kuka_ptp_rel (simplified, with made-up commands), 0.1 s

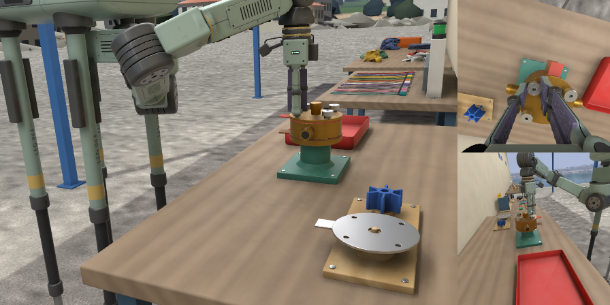R joints 64 108 -65 111 -64 105 -137, 627 -23 167, 0 0 -100, -22 98 0, 23. Torso joints 580. Base. Camera 901 -967 350, -41 86 -29, 91 42 -5

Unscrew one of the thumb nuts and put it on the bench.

PTP_REL {A1 -0.06, A2 -0.15, A3 0.09, A4 -0.02, A5 -0.10, A6 0.14, A7 -2.40}
GRIP(19.6)
